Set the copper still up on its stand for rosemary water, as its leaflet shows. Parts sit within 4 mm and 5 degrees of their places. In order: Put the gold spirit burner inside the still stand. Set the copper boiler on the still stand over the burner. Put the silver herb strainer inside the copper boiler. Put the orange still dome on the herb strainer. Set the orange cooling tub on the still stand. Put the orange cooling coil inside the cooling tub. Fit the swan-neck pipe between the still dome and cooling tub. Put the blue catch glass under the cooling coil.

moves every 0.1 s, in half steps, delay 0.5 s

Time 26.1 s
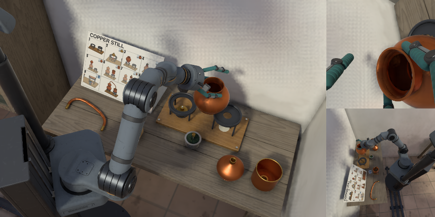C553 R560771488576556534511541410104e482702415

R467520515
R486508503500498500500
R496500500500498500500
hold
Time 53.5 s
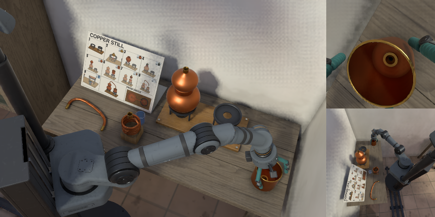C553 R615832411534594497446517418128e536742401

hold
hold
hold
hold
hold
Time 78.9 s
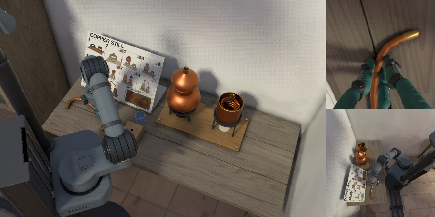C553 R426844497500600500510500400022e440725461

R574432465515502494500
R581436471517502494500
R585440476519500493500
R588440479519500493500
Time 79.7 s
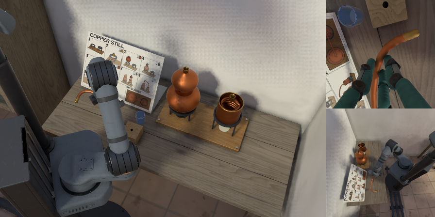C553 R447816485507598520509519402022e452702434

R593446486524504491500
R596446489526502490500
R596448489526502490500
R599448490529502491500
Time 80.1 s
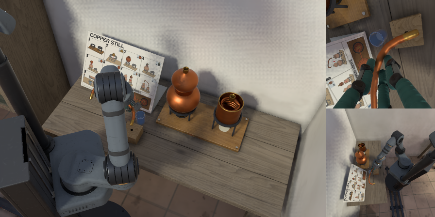C553 R466803480512593535510534406022e462694415

R599446490529502491500
R597448491529504491500
R600446494530504489500
R600448494532502488500
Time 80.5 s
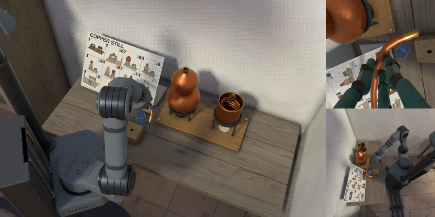C553 R487792477519584551511550414022e467690398

R601450495534502489500
R604450497534504489500
R603452499534504489500
R603454501536504488500
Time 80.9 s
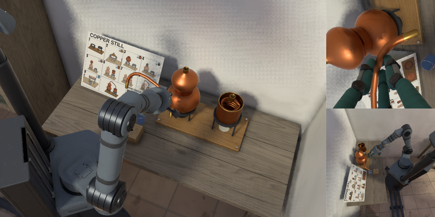C553 R509781475525570567514566426022e469691386

R604458503536504488500
R602462508536504488500
R599464513536504488500
R591474519536504488500
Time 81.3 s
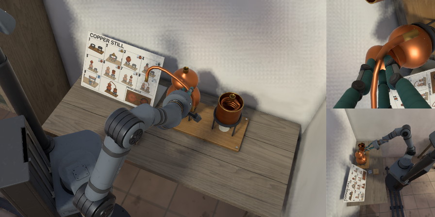C553 R530770474531549581519581444022e474697381

R578484524532504490500
R556494523523504493500
R533498519513504495500
R513500512507504497500
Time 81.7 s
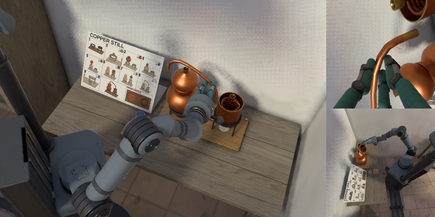C553 R553761475535523591526591467022e487706381

R502500506
hold
hold
hold
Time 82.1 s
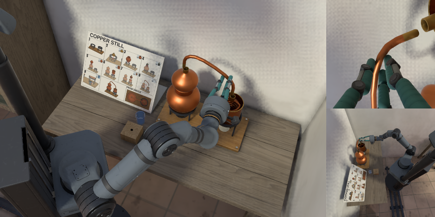C553 R567758479537504593532593483022e500719386

hold
hold
R499498503
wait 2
R500500500
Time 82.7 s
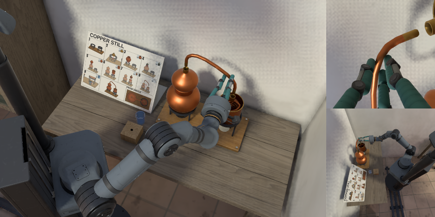C553 R568758480539500592533593486022e501722387

hold
R499502498503500501500
R499504498
R501508497
R500508496501500502500
R500508496
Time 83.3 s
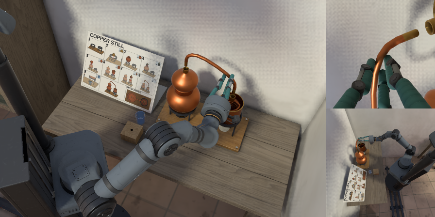C553 R568758481539501592533593486022e501722387

R499508496503502501500
R501510497
R502510499
R502508499
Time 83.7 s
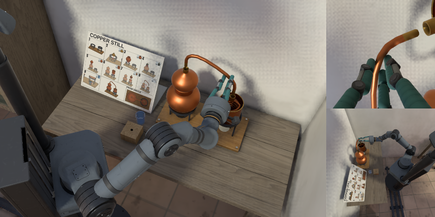C553 R568760480539500592532594487022e501722387

R499510498
R497510499
R500510500
R500510500
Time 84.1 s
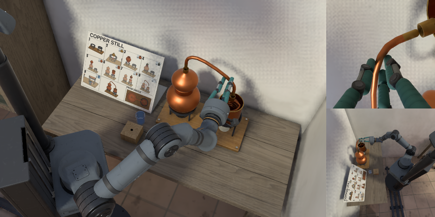C553 R568762480540499592532594487022e501724388

R500510500
R500508500
R501508502
R501510502
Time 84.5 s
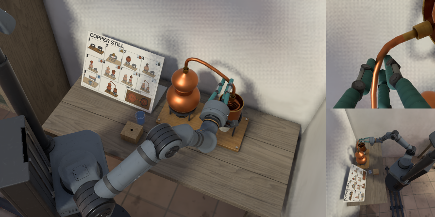C553 R568764479540499592532594487022e502725388

R500510500
R500508500
R500500500
hold
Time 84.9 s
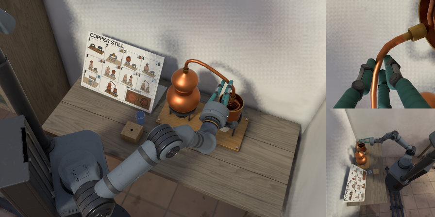C553 R568766479540499592532594487022e503727388

hold
hold
hold
hold
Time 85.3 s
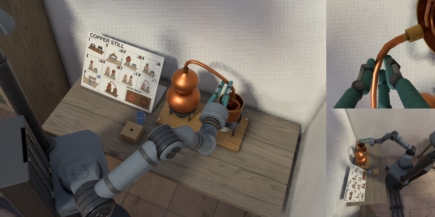C553 R568767479540498592533594488022e503728389

R500500500500500500522
hold
hold
hold
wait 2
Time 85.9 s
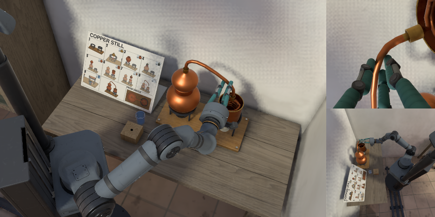C553 R568767479540499592532594487022e503727388

hold
R498500494
R493500488
R486502475500500504500
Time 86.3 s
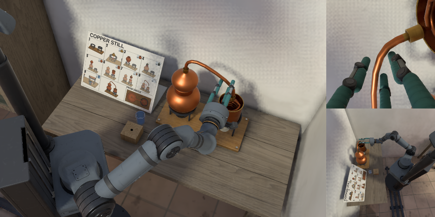C553 R568767479540499592532594487044e503727388

R480504465497500508500
R472508459495502515500
R462514461494504524500
R452520471492506529500
R450524481489506532526
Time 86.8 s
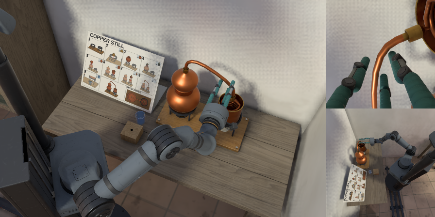C553 R568767478540499592532594487044e502727387

R446530488489506534500
R444532494488506537500
R445534497488506537500
R445534502488506537500
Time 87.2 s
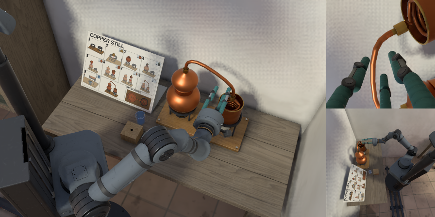C553 R562769470541506591521597484044e497720382

R444534504488506537500
R445534506490506536500
R445536506488506537500
R445536506488506537500
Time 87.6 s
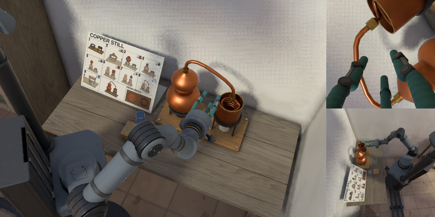C553 R550775466542524587495597476056e488711381

R447534507489506534500
R445534508489506534500
R446534510488506535500
R446536510488508537500
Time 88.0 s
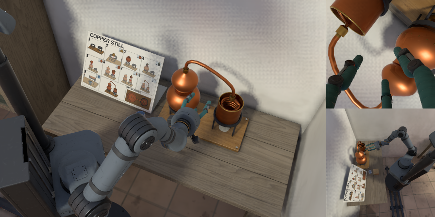C553 R538782467538541583467590470070e482705383

R446536510490506536500
R445536513490506536500
R445536513488506537500
R445538513488506535500
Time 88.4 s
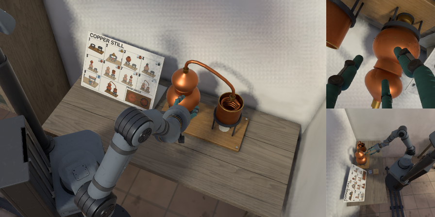C553 R527789468530555578446577466070e480701386

R447538514488506535500
R447536514490508536500
R447536514490508536500
R447538514488506537500
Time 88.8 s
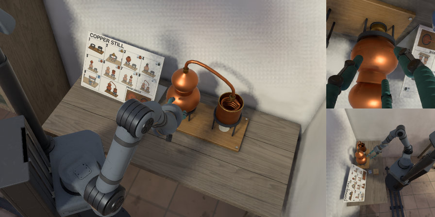C553 R514797471516569571424554465070e482698392

R449538517488506537500
R451540517490508536500
R453540516489508534500
R455540517489506534500
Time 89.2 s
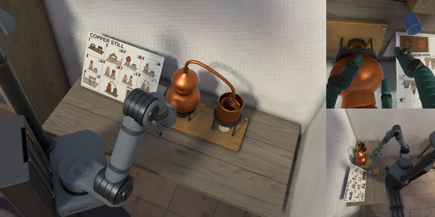C553 R502805474500576565411529466070e486698402

R460540518489506534500
R465538515491506531500
R473530513494506524500
R482522509496504517500
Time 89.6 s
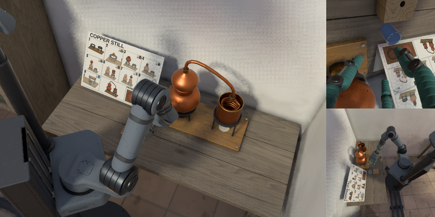C553 R492813477484579559405504469070e491702414

R491512505
R498504501499500503500
R500500500
hold
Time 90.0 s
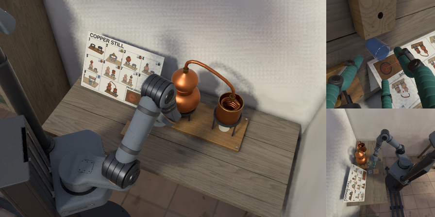C553 R482823481464576554407474475070e497710426

hold
R501502502
R500508504502500499500
R500516511
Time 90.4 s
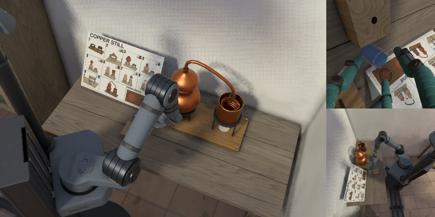C553 R479826482459574553409466478070e500714430

R497524514
R496528517
R493528516e497530514
R494526513
R495524510
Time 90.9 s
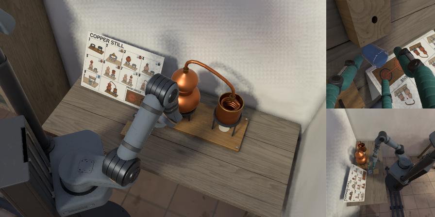C553 R479826483459574553409466477070e500715431

R495520508
R496512506
hold
R498500501
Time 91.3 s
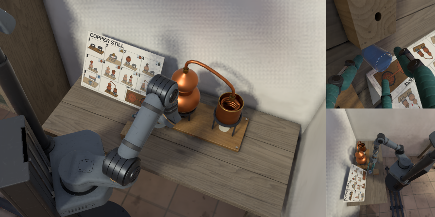C553 R478832486459574553409466477070e500721434

hold
R500500500502500499479
hold
hold
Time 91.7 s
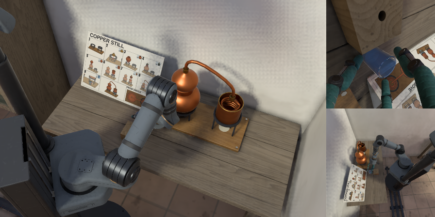C553 R477837488459574553409466477070e500725437

hold
hold
hold
R500502500500500500495
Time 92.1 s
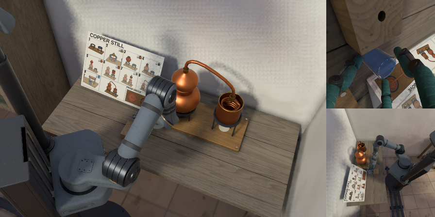C553 R477837488459574554409467477070e499725437

R500496500
R500486500
R509472495500504500500
R522460485498510501500
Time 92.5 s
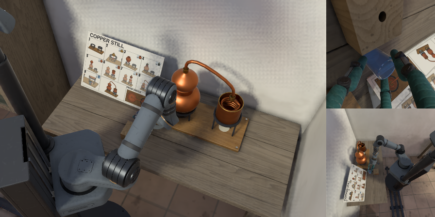C553 R477837488460574554408467477054e500725437

R543456473500516500500
R561462459500522500500
R577470449501528502500
R588480445501532502500
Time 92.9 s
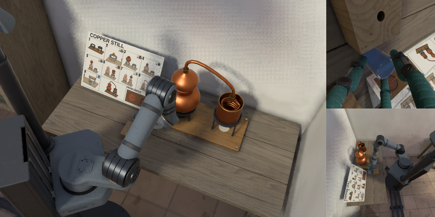C553 R477835488460574554408467477052e499723436

R594488444500532500500
R597492446500532500500
R599496445500532500500
R600498447500532500500
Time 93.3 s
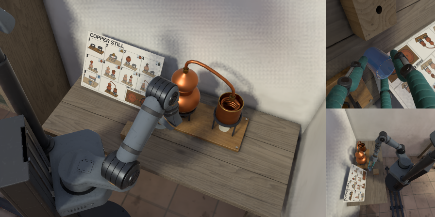C553 R486827482467574558406467489052e501715427

R600498449500534500500
R602500452500534500500
R605502455500534500500
R606506459499532498500e520514462
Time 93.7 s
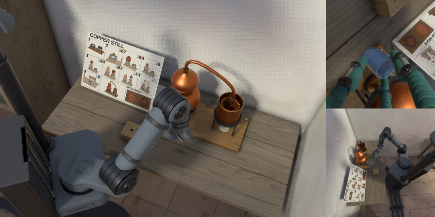C553 R506823470481574565406466511052e508712412

R608508469499532498500e517516472
R608510480499534498500
R602514497499532498500
R591518519500530500500
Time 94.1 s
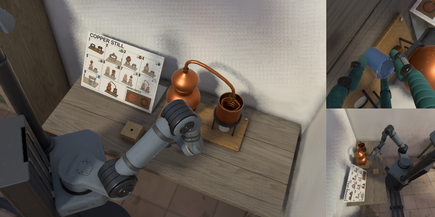C553 R525823460495574568411466531052e514712400

R572520537500524500500
R552518546499516498500
R532514545499510498500
R520510540
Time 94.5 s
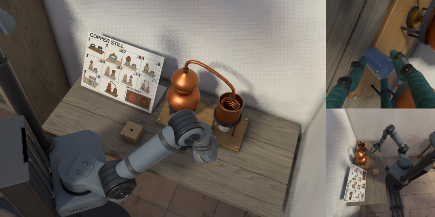C553 R551825451514574566423466554052e519716394

R512508532
R506506521
R502502512
hold
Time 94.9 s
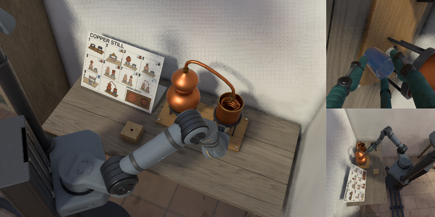C553 R568829457524574563434465566052e524723400

hold
hold
R500502500
R500504500
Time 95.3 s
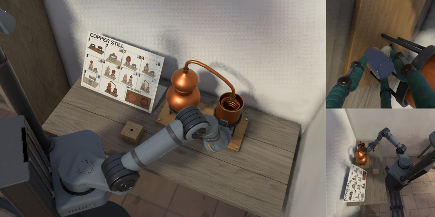C553 R571831464526574562435466568052e525726406

R502506499
R502508499
hold
hold
R500502500500500500500
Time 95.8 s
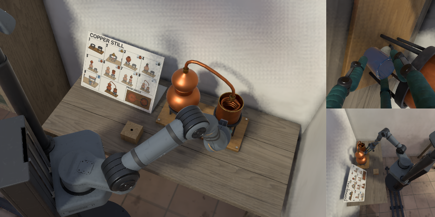C553 R571832465526574562435466568052e525726406

hold
hold
hold
R500500500
hold
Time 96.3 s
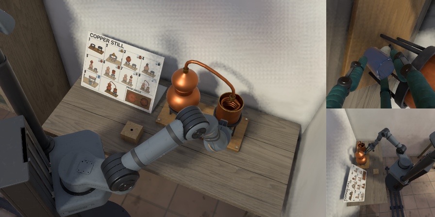C553 R571832465526574563435466567052e525726406

hold
hold
R500500500500500500510
R500500500500500500508
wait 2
R499500498
R496504491504500499500
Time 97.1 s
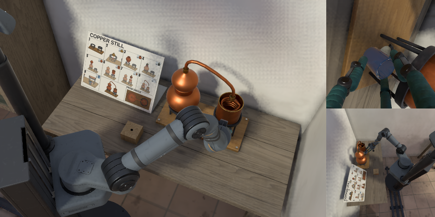C553 R571832465526574563435466567052e525726406

R493506481507500497500
R489502470511500496500
R487498466515500494500
R489496470513500495500
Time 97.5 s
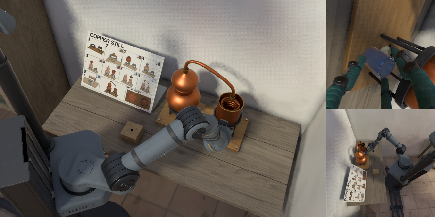C553 R571832465526574563435466567060e525726406

R492498479509500496500
R496500491506500498500
hold
hold
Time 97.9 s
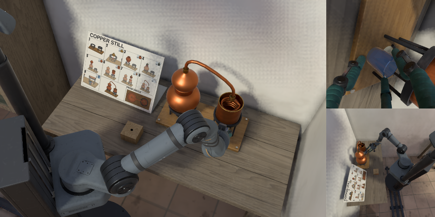C553 R570832461528570566434464566060e525728402

R500500500500500500466
hold
hold
hold
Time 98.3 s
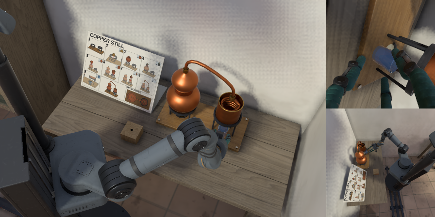C553 R568832456530564571433461564060e526729396

hold
hold
hold
hold
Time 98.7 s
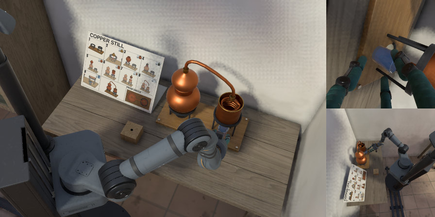C553 R568832456530564571433461563052e526730396

hold
hold
R501502502
R501506504
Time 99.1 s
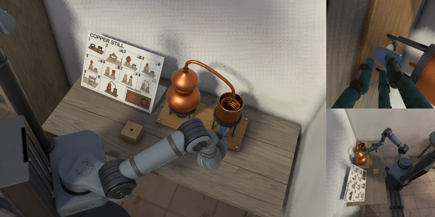C553 R568832456530564571433461563026e526730396

R502510510
R504512516500498500500
R509512522
R512510525
R514504531
R512502532
R511500530
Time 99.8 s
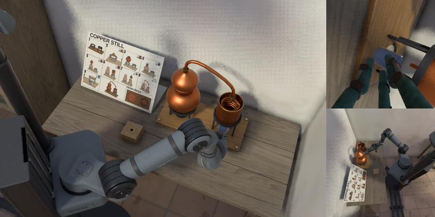C553 R568833458530564571433461563026e526731397

R511500528
R510500522
R508500514
R505500509
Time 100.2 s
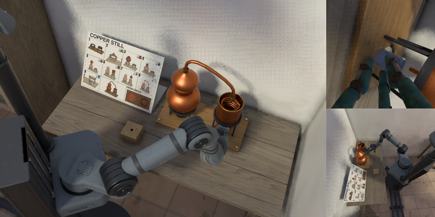C553 R571835464529564571432461562026e527734401

R503498507
hold
hold
hold
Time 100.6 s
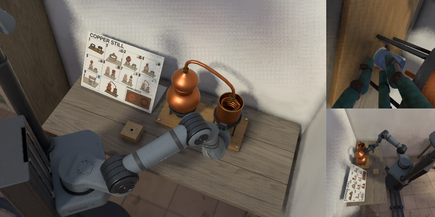C553 R573835469529564571432461563026e527735405

R496502495
R492500486
R489496472
R484494459
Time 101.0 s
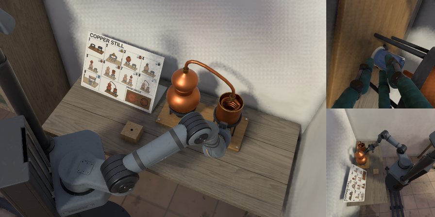C553 R574835470530564571432461563026e527735406

R481488450
R477480445
R474468439
R473458435
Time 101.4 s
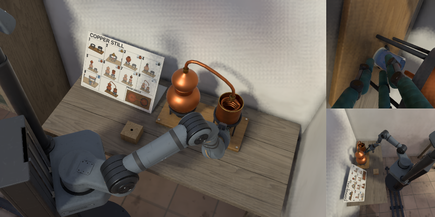C553 R572835468529564571432461563026e527735405

R474456439
R477458447501498502540
R482468460501498502540
R489480472500500500540
